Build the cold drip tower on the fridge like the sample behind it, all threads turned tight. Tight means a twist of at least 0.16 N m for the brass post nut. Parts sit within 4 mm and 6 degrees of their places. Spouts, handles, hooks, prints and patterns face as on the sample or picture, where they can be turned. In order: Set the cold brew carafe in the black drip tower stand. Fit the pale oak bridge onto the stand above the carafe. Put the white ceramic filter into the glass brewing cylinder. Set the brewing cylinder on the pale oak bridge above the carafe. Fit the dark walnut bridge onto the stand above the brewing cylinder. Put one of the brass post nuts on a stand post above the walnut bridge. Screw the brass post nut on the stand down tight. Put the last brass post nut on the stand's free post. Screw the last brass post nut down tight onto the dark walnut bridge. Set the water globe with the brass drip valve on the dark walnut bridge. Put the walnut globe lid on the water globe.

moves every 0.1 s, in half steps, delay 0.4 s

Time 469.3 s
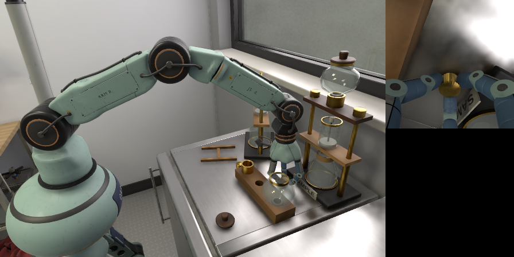C529 R563635406505600496595497532021t500482646i516509646m484510646e483530407

R495402509500464502500
R489412524500466502500i490494495
R483420537502466502500
R478422546502464502500
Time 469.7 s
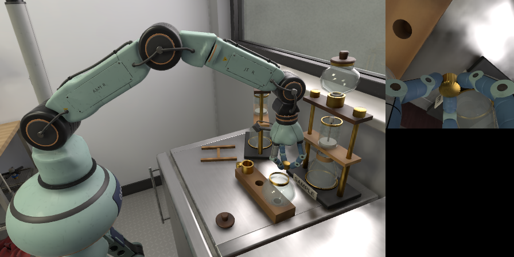C529 R562619407505600497587497549021t500482646i516510646m484509646e480523406

R476426548500464500500
R477428550500464500500
R477430550500464502500
R479430553500464502500
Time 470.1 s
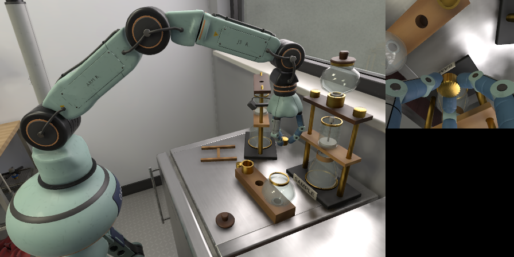C529 R560599412505600500570497571020t500482646i515509646m484509646e474513408

R483434553502464502500
R488438556502464500500
R495442561502464500500
R499450565502466500500
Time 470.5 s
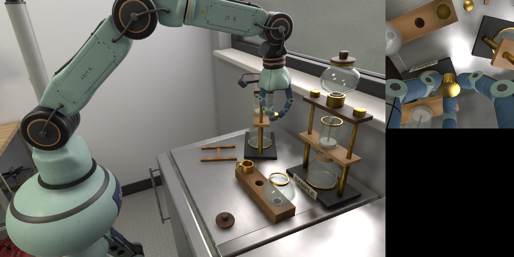C529 R554583423505600501548497588020t500482646i515509646m484509646e467505412

R503462564500466500500
R505478550500470500500
R503494536502476500500
R503508518502484500500t500510496i491493495m510492494
